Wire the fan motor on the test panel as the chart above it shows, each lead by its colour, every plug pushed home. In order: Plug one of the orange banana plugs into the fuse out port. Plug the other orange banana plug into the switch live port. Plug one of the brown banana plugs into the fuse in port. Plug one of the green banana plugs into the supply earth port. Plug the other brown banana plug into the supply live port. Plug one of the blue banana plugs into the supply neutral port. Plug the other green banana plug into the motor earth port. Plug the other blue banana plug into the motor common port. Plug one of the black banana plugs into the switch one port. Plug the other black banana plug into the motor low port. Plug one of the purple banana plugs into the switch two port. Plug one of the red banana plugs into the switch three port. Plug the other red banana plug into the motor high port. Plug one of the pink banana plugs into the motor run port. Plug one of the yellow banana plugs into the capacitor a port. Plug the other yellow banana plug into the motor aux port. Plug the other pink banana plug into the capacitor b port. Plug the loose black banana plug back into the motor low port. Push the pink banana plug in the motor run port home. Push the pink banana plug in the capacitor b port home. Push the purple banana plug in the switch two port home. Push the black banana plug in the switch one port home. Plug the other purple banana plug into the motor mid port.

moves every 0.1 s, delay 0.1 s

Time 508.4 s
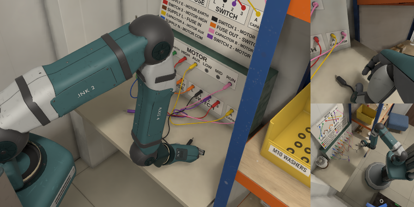C544 R530721427512574566598500482012t517528606i517566607m506543574e498596397

R506508528507499499500t500500501
R505512526507499499500
R504516518505500499500
R502517508
R500515502
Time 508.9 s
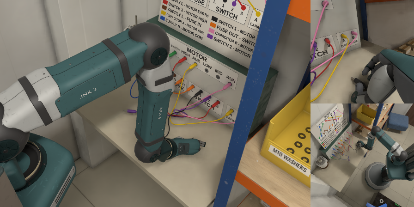C544 R532726438512567573599500483012t517528607i517566608m506543574e497606402

R500511500500500500500
hold
R500502499
hold
hold
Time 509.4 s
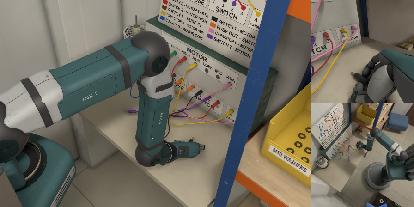C544 R532729438512567573599500483012t518528607i518566607m506543574e497608403

Rt499505499i500495500
hold
Rt500504500
Rt500502500i500495500
hold
Rt500498500i501496500
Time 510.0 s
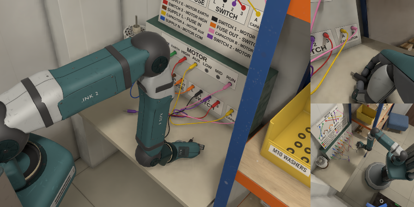C544 R532729438512567573599500483004t518533606i518561607m506543574e498608403

Ri500500501
Rt500503499i501497499m500500499
Rt500508497i501494497m501500497
Rt500510495i501491495
Rt500510496i501491496m500500497
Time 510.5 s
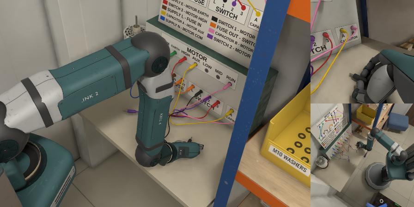C544 R532730438512567573599500483002t518534605i519558607m506544572e498608403

Rm500500497
R499499500t501509497m500500497
R499496500i502491495m500500497
R500492500t501508497i502492496m500500497
R500489500t501505498i501494497m500500497
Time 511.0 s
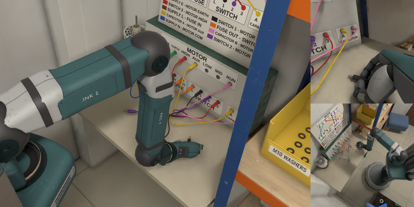C544 R532729438512567573599500483001t518535606i519557608m506544570e497607402

R500487500t500504499i500495498m500500497
R500488500m500500497
R500491500m500500497
Rm500500497
hold
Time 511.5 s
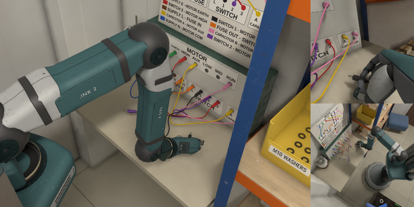C544 R532723438512567573599500483002t517534606i518557608m506545566e497602402

Rt501505498m500500497
hold
hold
hold
R497491500502501502500
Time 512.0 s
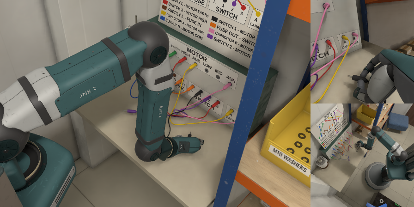C544 R532723438512567573599500483001t517535606i518557608m506545563e497602402

R495480501504503504500t501507497i501493496
R492467503507505508500t501509496i502491495
R490459507509507513500
R489455515511510518500t501510495i502490494
R489455523513512521500t502511494i502488493
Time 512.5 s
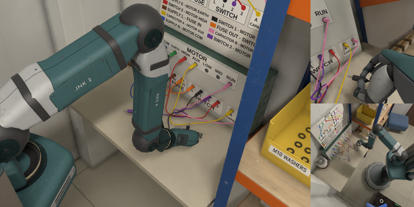C544 R528708440510561579595517475001t517535606i519557608m506545563e490583401

R490456528514513522500t502513493i502487492
R491457531513514523500t502515492i503485491
R497461534511514522500t502517491i502483489
R505467538509514520500t503519489i501482487
R516481541507511516500
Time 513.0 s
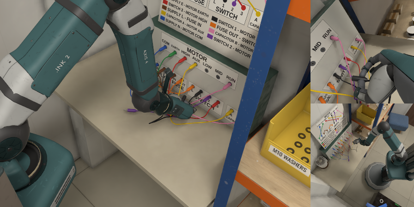C544 R525686455510546588573558462000t516536606i520557609m506545563e475564399

R525493542504509511500
R527500536502506507500
R524502529502504505500
R518502520501503503500
R512501513501502502500
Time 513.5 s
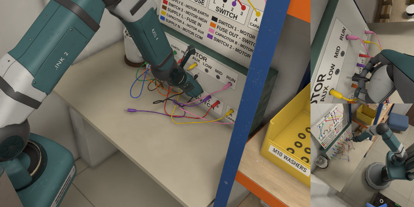C544 R537684475514542590556571458000t516536606i519557609m506545563e477570404

R506500506t504517490i503483488
Rt503513493i502486491m500500499
Rt502509496i501490494
hold
hold
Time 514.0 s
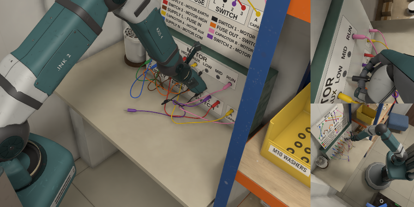C544 R538684476514542590555572458000t516536606i518557609m506545562e477571405

R502500501499503505500
R502501501497506509500
R502500502497507511500
R502500502497507510500
R503500503498504506500
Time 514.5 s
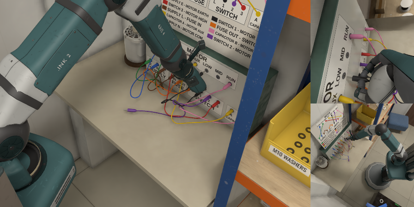C544 R540684477517547587541577450000t516536606i518557609m506545562e477571405

R503501503
R503500503
R503500502
R504500503
R504500503
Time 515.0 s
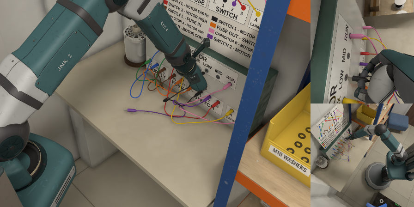C544 R541684478517548586539577449000t516536606i518557609m506545562e477572406

hold
R501500501t503509496m500500501
Rt503511495i502489493
Rt503510495i502490494
Rt503512494i502488492
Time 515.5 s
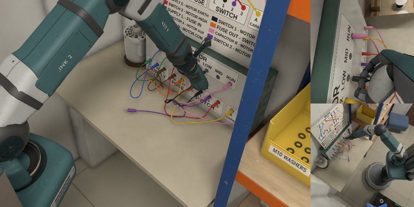C544 R542684479517548586539577449000t516536606i518557609m506545563e478572406

Rt503514493i503486491
Rt503515492i501484490
R501499502500500500500t504517490i497484489
R502500504t504514492i500485490m500500499
R505500506t504510495i501489493
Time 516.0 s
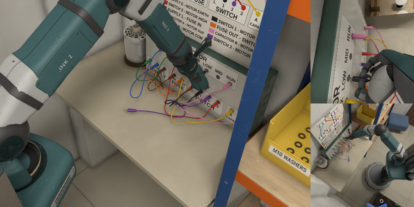C544 R542684479517548586539577449000t515536606i520557609m506545563e478573406

R506499507i501488493
R506499507t504513493i502486491
R506499508t504515492i503485490
R508499509t504516491i504483489
R508498509t504518490i504482488m500500501
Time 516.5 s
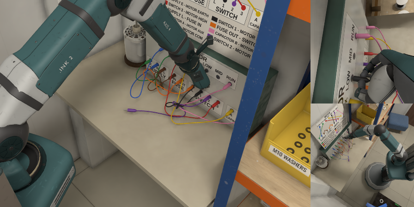C544 R544684481516549586538577449000t515536606i518557609m506545562e478574407

R506498507t504519489i504481487
R506498507
R505499506
R504500504
R502500502
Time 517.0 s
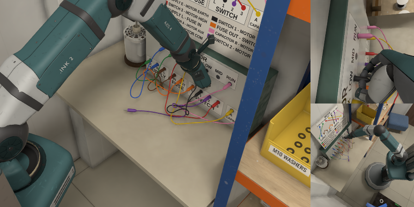C544 R544684482517549586538577449000t515536605i519557609m506545563e479575407

R500501501
R500501500
hold
hold
Rt505517491i504482488
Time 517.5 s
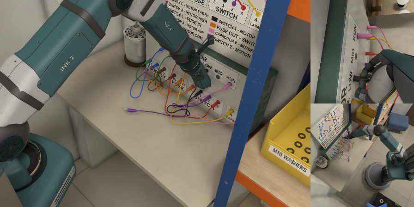C544 R544684481517548586539577449000t515536605i519557609m506545563e479574407

Rt504509495i502491493m500499504
Rt503499501i500502498m500500507
R500500501t502495501i499506499m500499509
Rt502494501i499507499m500499509
Rt501494501i498506500m500500508
Rt500498500i499502500
